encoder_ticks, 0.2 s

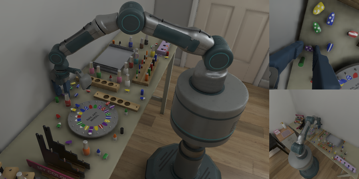R joints -37 64 63 0 54 -73, 589 429 816, -2 -1 -100, -94 -35 2, 34. Torso joints 189. Base. Camera -248 969 1672, 46 -61 -64, -78 -63 5
1622,2774,2764,2050,2665,1217,34,189,0,0,2048

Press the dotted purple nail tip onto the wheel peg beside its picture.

1622,2773,2765,2050,2665,1217,0,189,0,0,2048
